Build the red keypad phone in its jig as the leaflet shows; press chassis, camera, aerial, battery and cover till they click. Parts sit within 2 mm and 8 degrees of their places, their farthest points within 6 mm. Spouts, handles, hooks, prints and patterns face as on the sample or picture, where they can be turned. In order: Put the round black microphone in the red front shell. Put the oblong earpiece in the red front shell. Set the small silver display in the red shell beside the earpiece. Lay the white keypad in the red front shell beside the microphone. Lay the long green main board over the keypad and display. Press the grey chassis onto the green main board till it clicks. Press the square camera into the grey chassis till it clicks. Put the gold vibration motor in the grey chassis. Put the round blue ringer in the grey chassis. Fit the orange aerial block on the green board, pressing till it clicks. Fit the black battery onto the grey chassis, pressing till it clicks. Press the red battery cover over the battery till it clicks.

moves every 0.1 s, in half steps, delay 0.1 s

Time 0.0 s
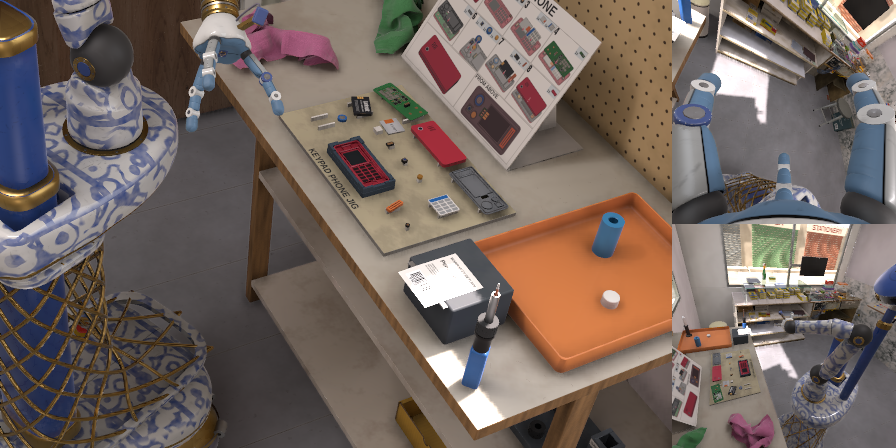C543 R485767594514545412403488479142t500418647i571541647m429541647e403718679

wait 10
B499498496
B498491486
B496482473
B494473459
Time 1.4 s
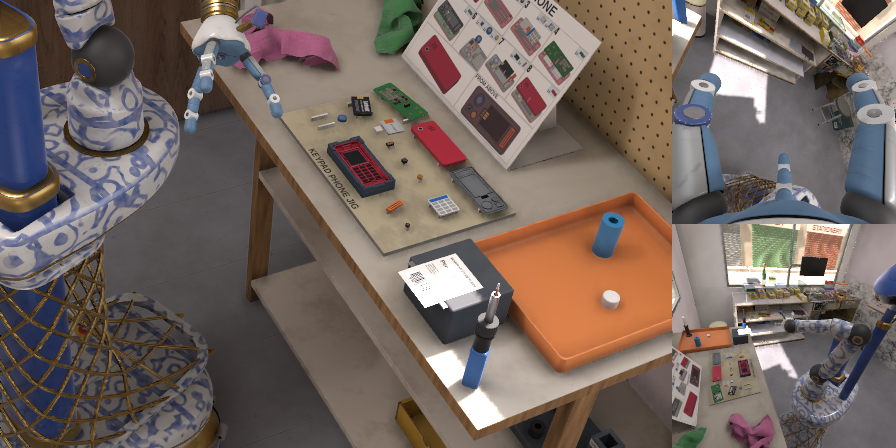C543 R485767589511545411402488482142t500418647i571541647m429541647e407718677

B491466447
B489461438
B488457432
B487454428
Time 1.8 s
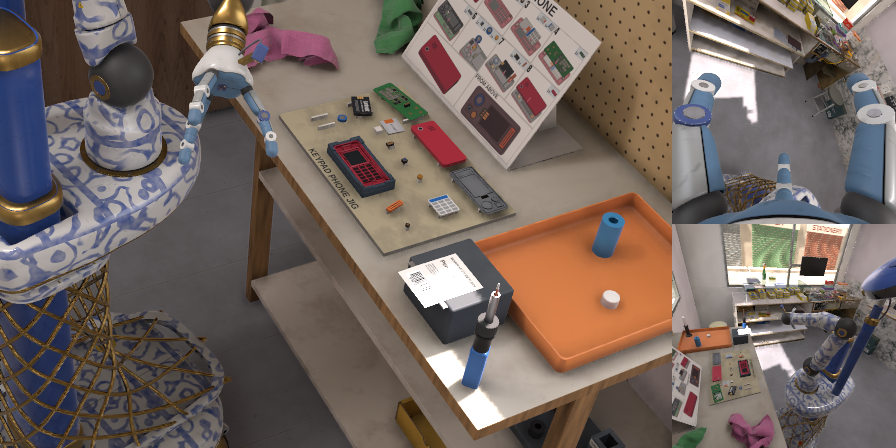C543 R483767565495545411401488499142t500418647i571541647m429541647e420718665

B487452425
B487454427
B488457431
B489461438
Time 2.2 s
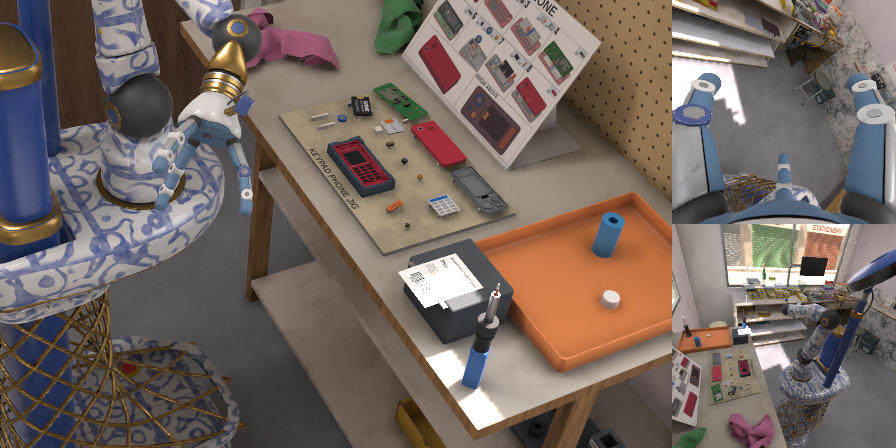C543 R474767536476545414403488520142t500418647i571541647m429541647e433718647

B491468449
B493474460
B496483474
B498492487
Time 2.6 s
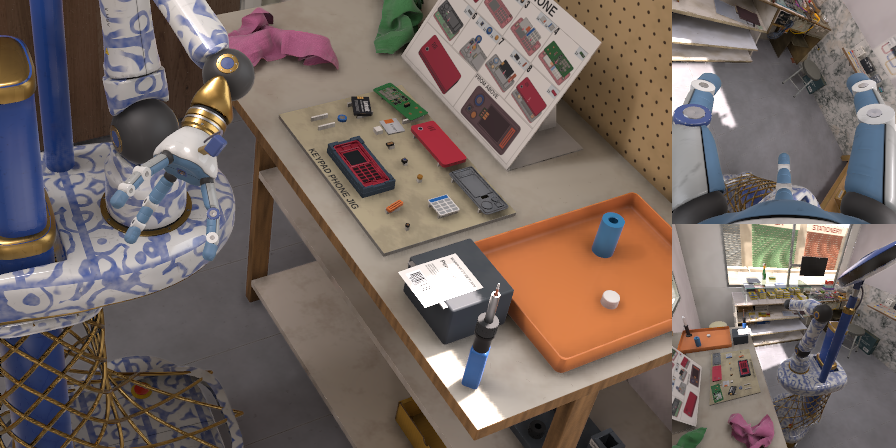C543 R466767520466545417406488532142t500418647i571541647m429541647e439718636

hold
hold
hold
hold
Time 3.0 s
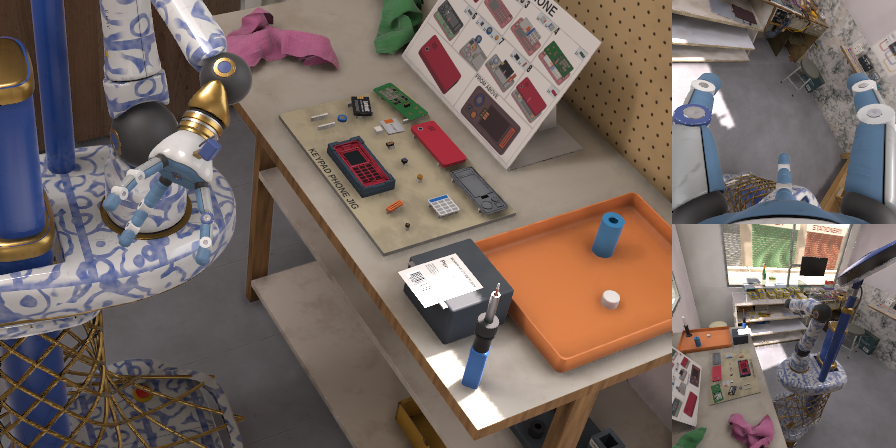C543 R465767520466545418406488532142t500418647i571541647m429541647e439718636

hold
R508498499498496499500
R519494494497492498500
R534490491495488494500
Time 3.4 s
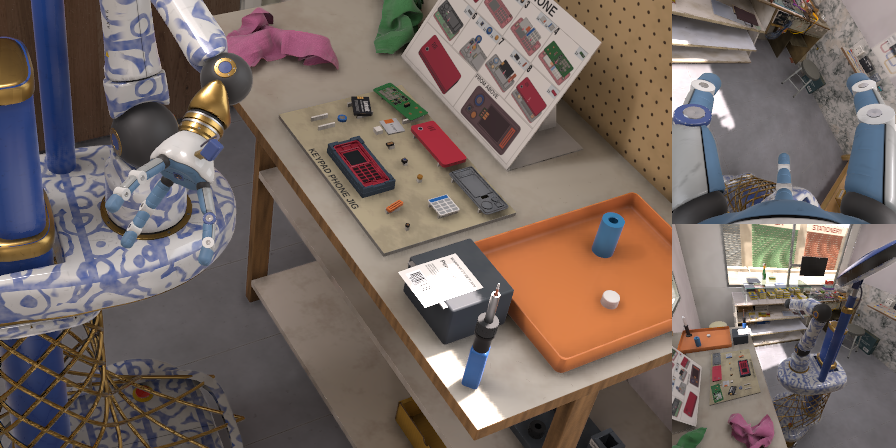C543 R467766520468544416405489530142t500418647i571541647m429541647e439718636

R551486488491480488500
R571480488488472486500
R586474492488466483500
R604472498487458480500
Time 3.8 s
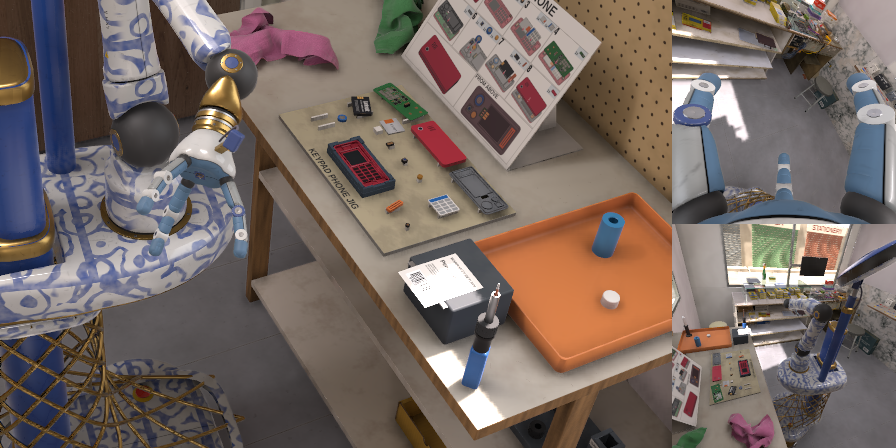C543 R481762517488540409401500513142t500418647i571541647m429541647e438718635

R615470506488452479500
R620470520490450480500e491504506
R619470531493448480500e494502505
R617474544497448480500e489502504
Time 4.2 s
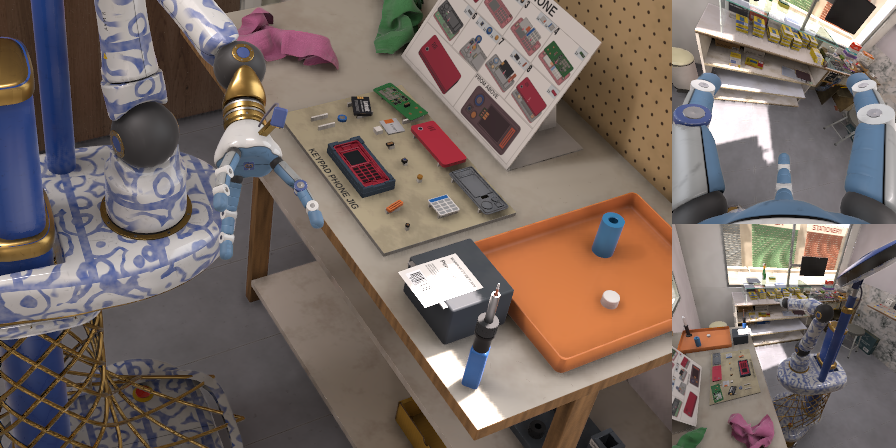C543 R507756520524532409403514479142t500418647i571541647m429541647e436718635

R614476555499448482500
R607480567502448484500
R601484578505446486500e489504502
R591486585506446489500e502504517
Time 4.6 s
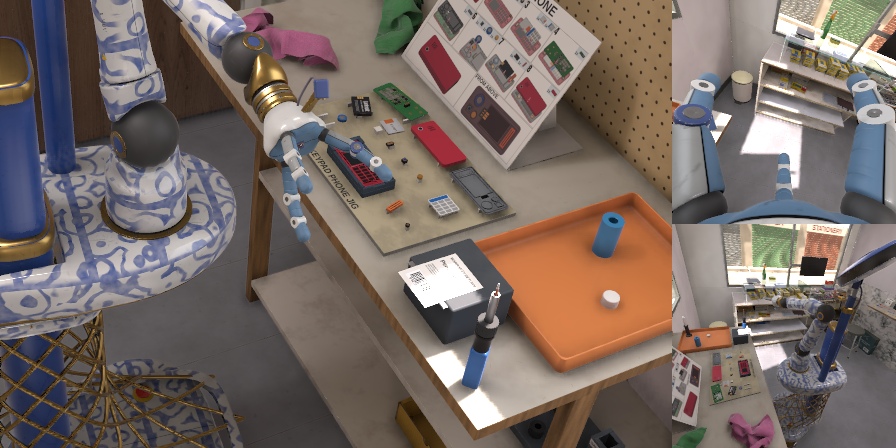C543 R530752533558529424419525447142t500418647i571541647m429541647e434719635

R585490593507446490500e506504519
R574496602509448494500e504504515
R563500607512448497500e504504515
R550506610514450501500e500504510
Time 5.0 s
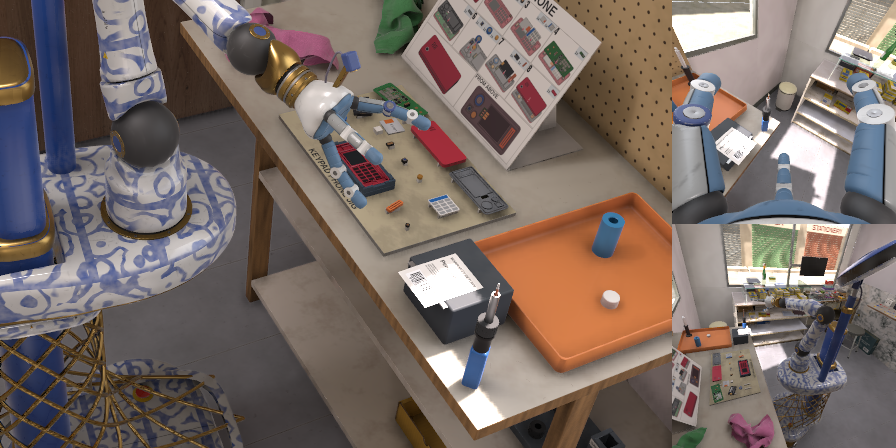C543 R547751554583529452444533424142t500418647i571541647m429541647e435720639

R544508615516448505500e496502505
R530512617517450508500e496502505
R517518618517452510500e500502507
R506522616515452514500e500502507
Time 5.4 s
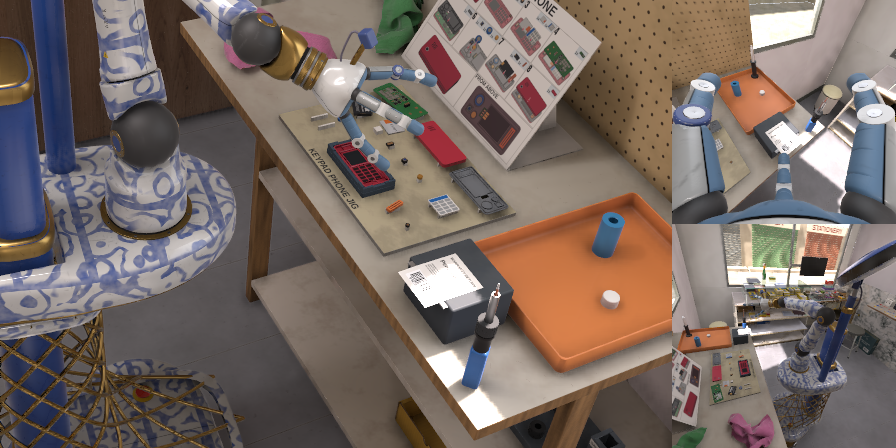C543 R554753579592537486470540413142t500418647i571541647m429541647e434720641

R495524614515452516500e501502508
R483524610516456519500e500504507
R473526607516458522500e500504507
R465526594515460524500e499502502
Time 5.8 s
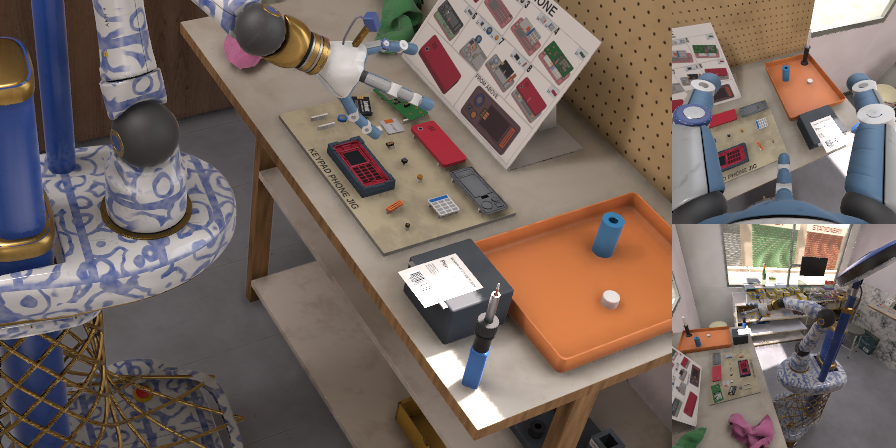C543 R551759603586548518492547412142t500418647i571541647m429541647e434722643

R464524575512466524500e503500502
R467520558509474522500e503500502
R471516546507480518500e502500501
R480512530504486511500
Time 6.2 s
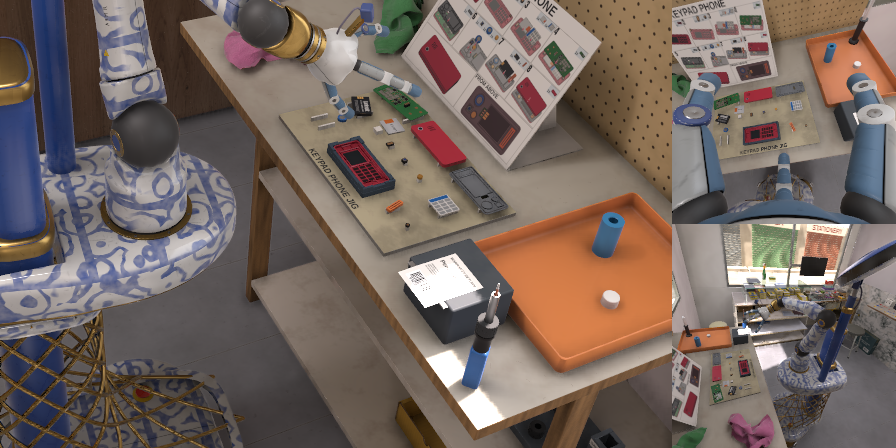C543 R544763617573557537501553415142t500418647i571541647m429541647e434722644

R487506518502490507500
hold
R499500502
hold
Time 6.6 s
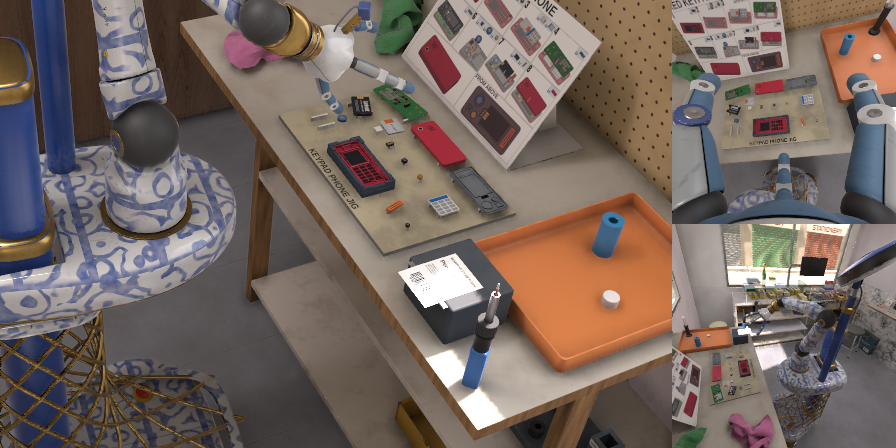C543 R542764620570559541504554416142t500418647i571541647m429541647e434722644

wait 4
R503506510499500502500
R503512522495498504500
R508524543488496506500e499510524
R512534561482494507500e499514532
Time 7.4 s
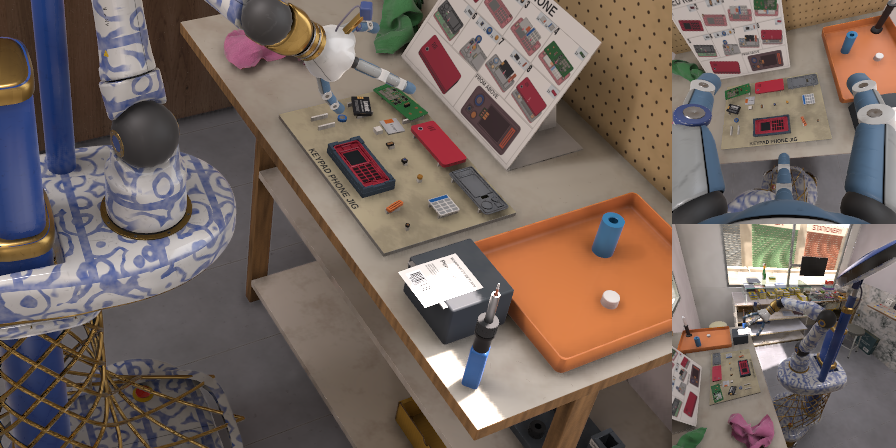C543 R543766623568561540503552415142t500418647i571541647m429541647e433723646

R517542578480492510500e497512528
R516544582480490510500e497510520
R516544579480490510500e501508518
R513540572483492510500e505508516
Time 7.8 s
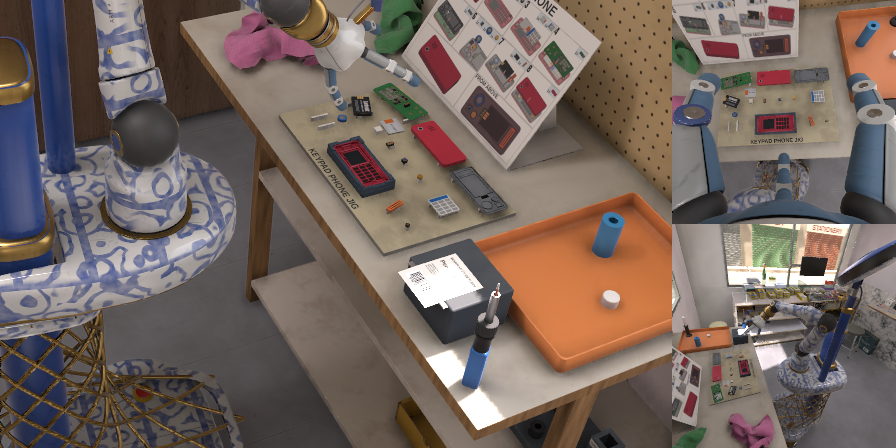C543 R546775638561571534506539408142t500418647i571541647m429541647e433725651

R509528552488494506500
R506516529492496504500
R502506514
hold
